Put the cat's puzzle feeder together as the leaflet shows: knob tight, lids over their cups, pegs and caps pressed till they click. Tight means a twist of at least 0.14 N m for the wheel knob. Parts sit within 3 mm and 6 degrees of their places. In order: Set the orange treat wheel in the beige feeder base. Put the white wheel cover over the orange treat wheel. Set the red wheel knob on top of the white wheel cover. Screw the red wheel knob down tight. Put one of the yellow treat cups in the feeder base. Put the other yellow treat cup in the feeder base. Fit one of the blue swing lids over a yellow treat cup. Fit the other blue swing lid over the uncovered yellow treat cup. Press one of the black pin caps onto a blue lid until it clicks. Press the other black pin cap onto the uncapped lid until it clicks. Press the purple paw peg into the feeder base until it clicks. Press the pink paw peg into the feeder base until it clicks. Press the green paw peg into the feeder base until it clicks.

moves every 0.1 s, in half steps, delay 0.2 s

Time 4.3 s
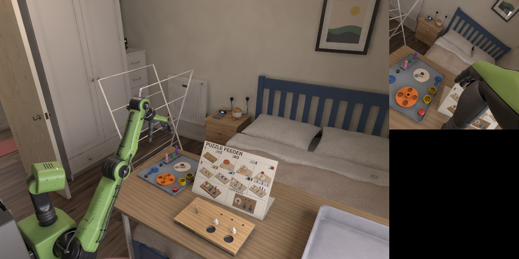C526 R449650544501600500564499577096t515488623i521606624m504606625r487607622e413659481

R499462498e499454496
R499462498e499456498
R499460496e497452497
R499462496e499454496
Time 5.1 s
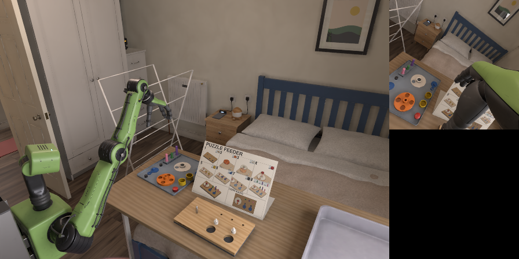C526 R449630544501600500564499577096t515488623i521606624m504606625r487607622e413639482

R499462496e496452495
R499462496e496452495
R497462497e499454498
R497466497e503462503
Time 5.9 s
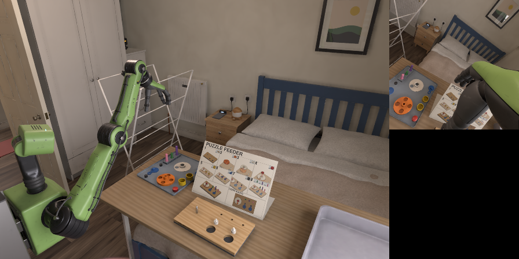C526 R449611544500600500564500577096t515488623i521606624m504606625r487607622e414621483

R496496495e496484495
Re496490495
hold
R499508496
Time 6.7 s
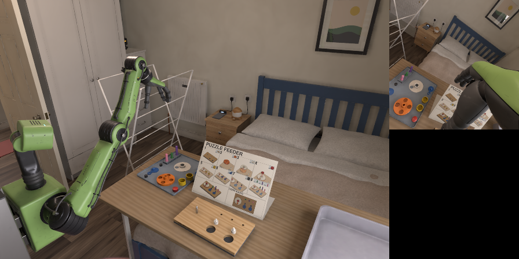C526 R449609544500600500564500577096t515488623i521606624m504606625r487607622e415619485

R497482497e497470497
R499468496e496456495
R499458496e486434484
R497452497e479424476
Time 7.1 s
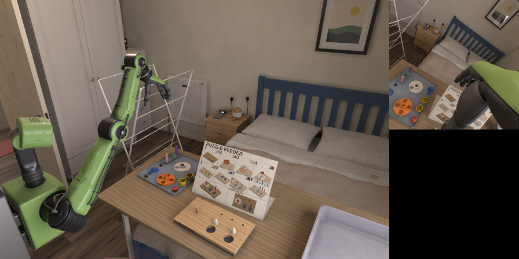C526 R449605544500600500564500577096t515488623i521606624m504606625r487607622e415616484

R497454497e486436484
R497460497e495450493
R499460498e495450493
R499462498e497452497
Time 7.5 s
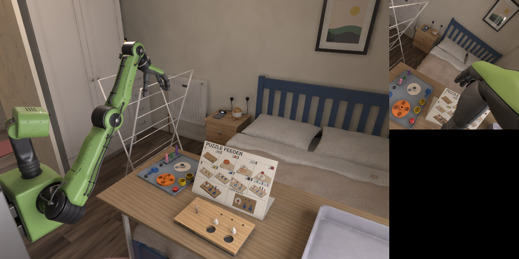C526 R449593544501600500564499577096t515488623i521606624m504606625r487607622e413602482

R499462496e499454496
R499462496e499456498
R499470496e510474511
R497486499e515494518
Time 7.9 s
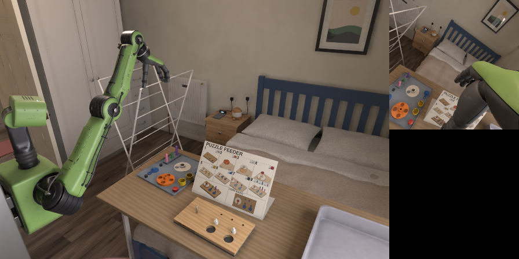C526 R449583544501600500564499577096t515488623i521606624m504606625r487607622e413592482

Re507498508
hold
R495506493
R495504493
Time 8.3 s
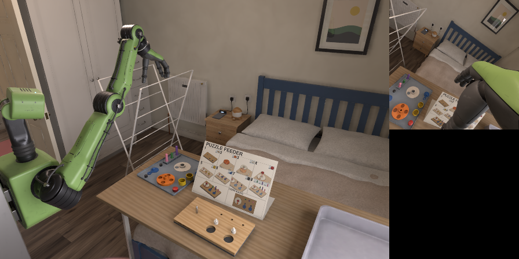C526 R449580545500600500564500577096t515488623i521606624m504606625r487607622e415590485

hold
B500500501
B500500508
B500500519
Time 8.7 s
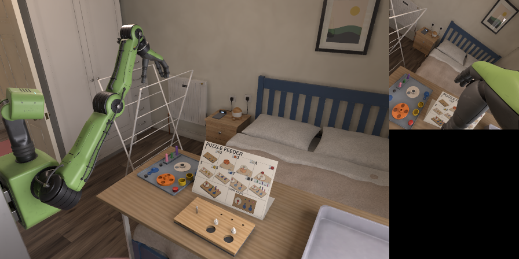C526 R449579544500600500564500577096t515488623i521606624m504606625r487607622e415590485

B500500530
B500500541
B500500551
R496506499 B500500559
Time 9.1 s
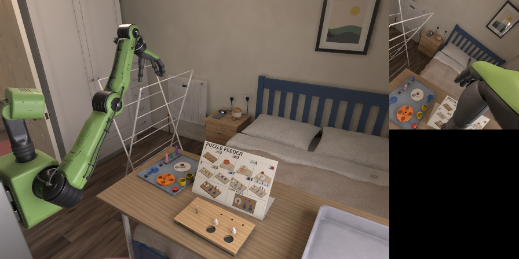C526 R442579551500600500558500581096t515488623i521606624m504606625r487607622e413590489

B500500565
R495506498 B500500571
B500500575
B500500577
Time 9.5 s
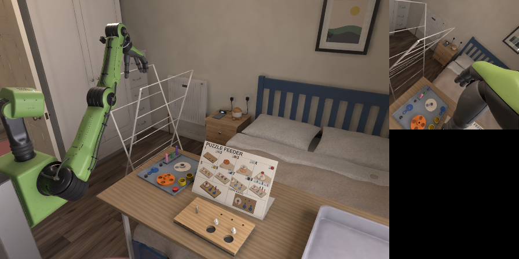C526 R420579569500600500542500591096t515488623i521606624m504606625r487607622e404589501

B500500576
B500500575
B500500572
B500500567
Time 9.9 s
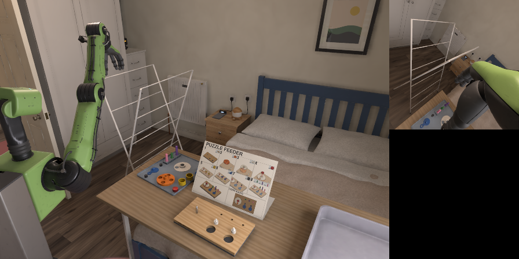C526 R388579585500600500520500598096t515488623i521606624m504606625r487607622e388589514

B500500560
B500500551
B500500542
R504506494 B500500532
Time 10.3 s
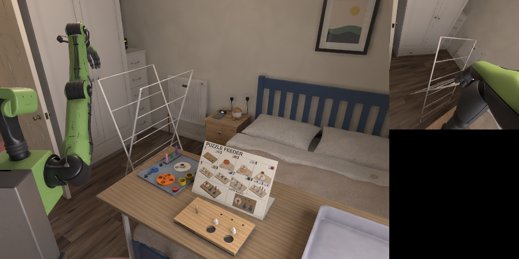C526 R359579592500600500500500600096t515488623i521606624m504606625r487607622e372589523

B500500521
B500500509
R505508496 B506500502
B517500499
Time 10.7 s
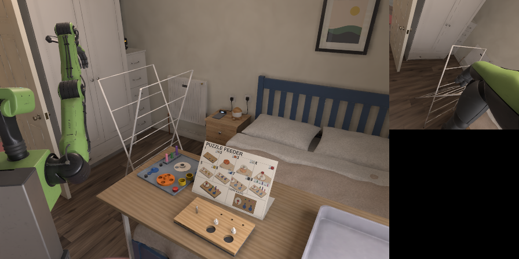C526 R346579593500600500491500600096t515488623i521606624m504606625r487607622e364589526

B531500499
B543500500
B552500500
B558500500
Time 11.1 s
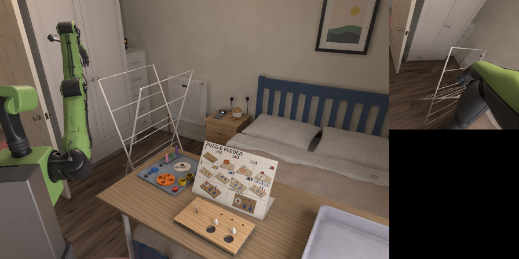C526 R346579601500600501491499600096t515488623i521606624m504606625r487607622e363590534

B560500500
B558500500
B554500500
B546500500
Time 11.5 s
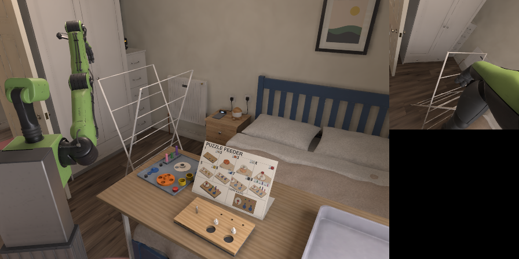C526 R344579628500600500491500600096t515488623i521606624m504606625r487607622e361590558

B535500500
B521500500
hold
B501500494
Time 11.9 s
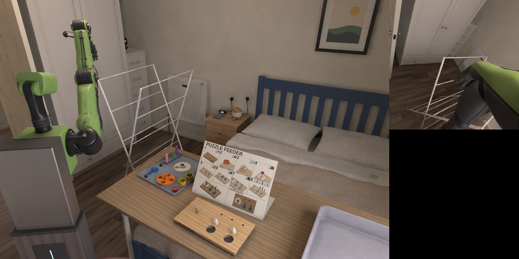C526 R342580647500600500491500600096t515488623i521606624m504606625r487607622e360590579

B499500484
B500500472
R505510502 B500500462
R506508500 B500500452
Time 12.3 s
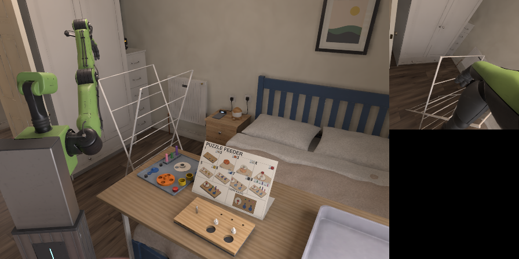C526 R346579646500600500495500600096t515488623i521606624m504606625r487607622e361590580

B500500444
B500500437
B500500431
R501508497 B500500427
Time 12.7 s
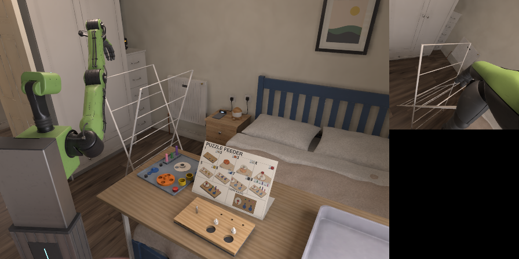C526 R370579643500600500510500600096t515488623i521606624m504606625r487607622e373589575

B500500424
B500500423
B500500422
B500500425
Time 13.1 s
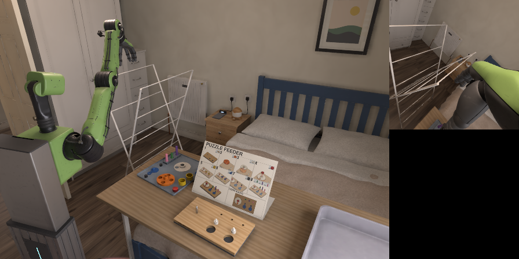C526 R402580631500600500532500595096t515488623i521606624m504606625r487607622e389590565

B500500429
R497506497 B500500433
B500500439
B500500447
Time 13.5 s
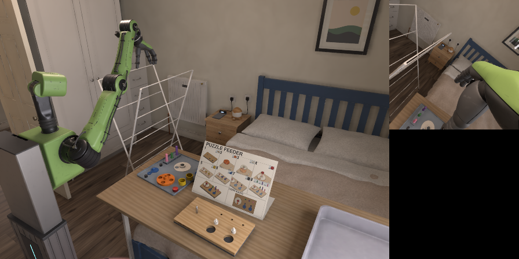C526 R431579612500600500553500585096t515488623i521606624m504606625r487607622e403590550

B500500456
R496506499 B500500466
B500500476
B500500487
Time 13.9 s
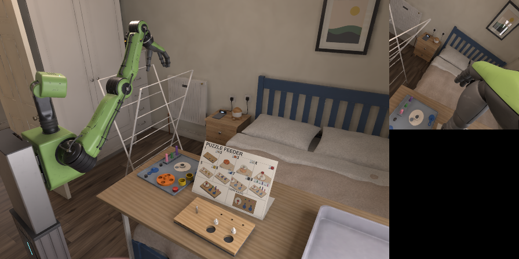C526 R447579595500600500565500576096t515488623i521606624m504606625r487607622e411590538

R496506501
hold
R495506498
hold
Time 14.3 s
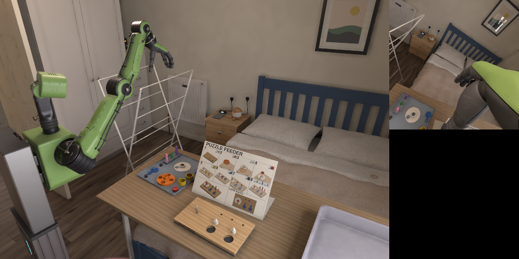C526 R450579592500600500568500573096t515488623i521606624m504606625r487607622e413589534

R499508496
hold
hold
hold
Rm500499500
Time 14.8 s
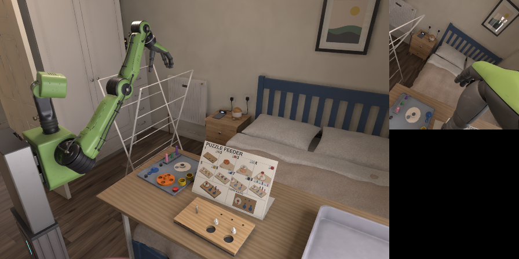C526 R450579592500600500568500574096t515488623i521606624m504606625r487607622e413590534

Ri498500500m500488501r500494501
Ri496500500m500457488r500467498
Ri495500500m502442464r502439474
Rm502457455r502445453
Ri498500500m502481466r505471451
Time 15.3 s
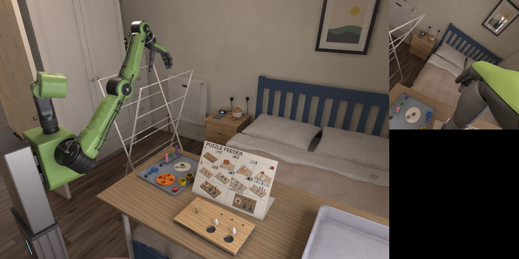C526 R450579592500600500568500574087t515488623i518605624m504575620r487584622e413590534

Rr502493473
Rm500498493
Rm500500495r500500495
R500512500t500507501i500493501
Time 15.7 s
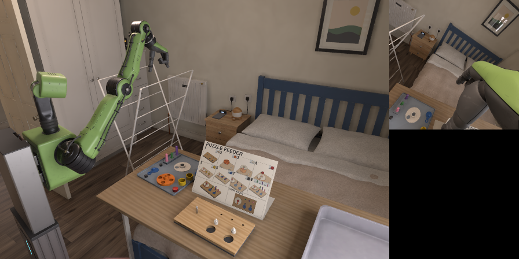C526 R450579592500600500568500574072t515488623i515605624m506544578r490540570e413590534

R506522506t500512501i500489501
R515538518500498500500t500513501i500487501
R526558531500496500500t500513500i500487500
R533578539t500513500i500486500
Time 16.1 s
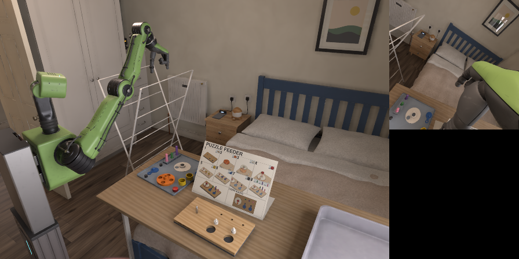C526 R451582593500600500567500574058t515497624i516596625m506544574r490540566e414591535

R536592542501496502500t500513500i500487500
R538598542500496500500t500513500i500488500
R535600539500496500500t500504500i500496500
R528602532501496502500t501515498i501485498m500500498r500500498
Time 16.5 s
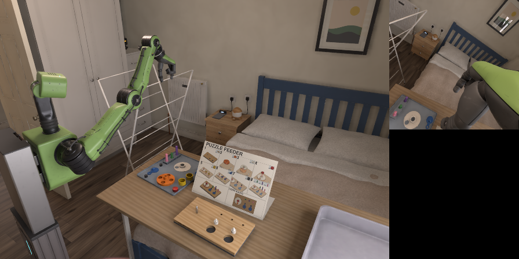C526 R459598602499600500565500576034t515513624i516579625m506544574r490540566e420605542

R523604530t500502500i500498500m500499500r499500500
R522606526503496501500t500499500m500500501
R519608523t499497501i499505501r500500501
R515610518501498502500
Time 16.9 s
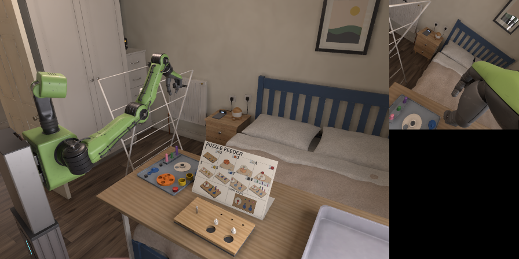C526 R465620610498600501563501578020t516522624i516570625m506543573r490540565e425624548

R511610513501498502500
R507612508500496500500
R504610505
R500612500501498502500
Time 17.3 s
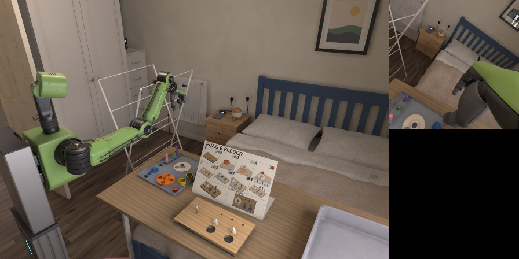C526 R469644614497600502561500579024t515520625i515574625m506544574r490540566e427645550

R495612493
R493610487
R490608484500498500500
R484608480
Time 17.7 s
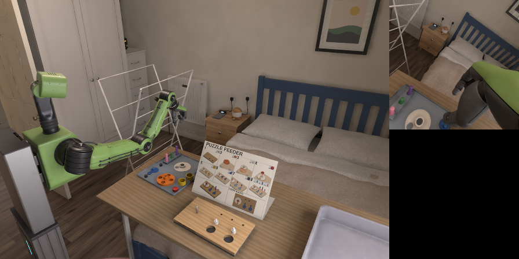C526 R469669613496600502560500580024t515520625i515574625m506544574r490540566e425667548

R481608475501500502500
R479604469
R474602463
R470598458500498500500
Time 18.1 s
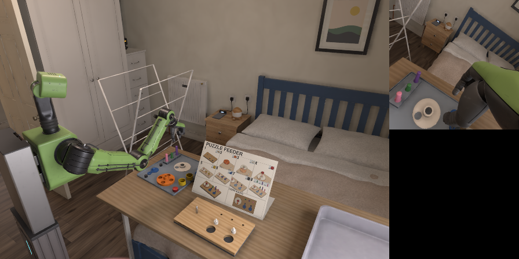C526 R465692608496600503559500580024t515520625i515574625m506544574r490540566e420687542

R467594454
R464592451
R460588446
R459580445
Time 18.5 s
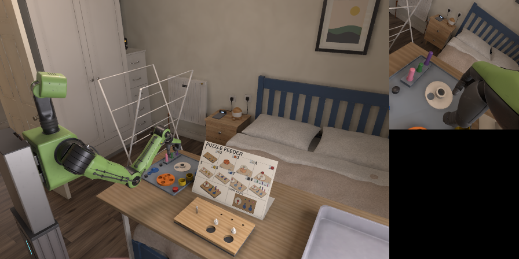C526 R459713598496600503559500581024t515520625i515574625m506544574r490540566e411705532

R458572443
R464556451500500500500
R475538466
R487522481
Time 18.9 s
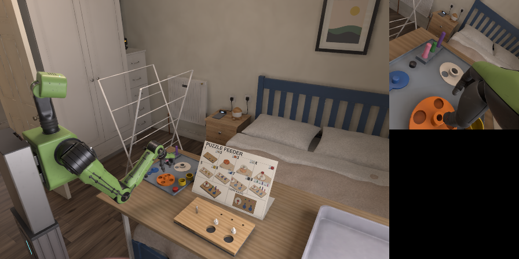C526 R450730586496600503559500581024t515520625i515574625m506544574r490540566e399719519

R495510493
R499504498
hold
hold
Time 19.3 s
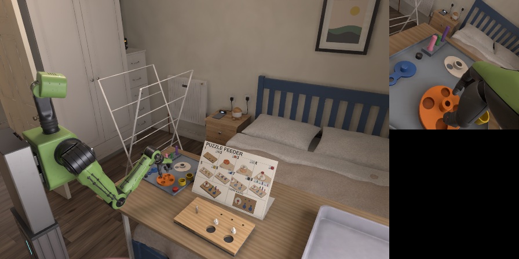C526 R447733582496600503559500581024t515520625i515574625m506544574r490540566e394723513

hold
hold
R502504499
R502504499500500500500
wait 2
R501502502501502502500
R501504502503506503500
R499504503505510507500
R499506503505512509500
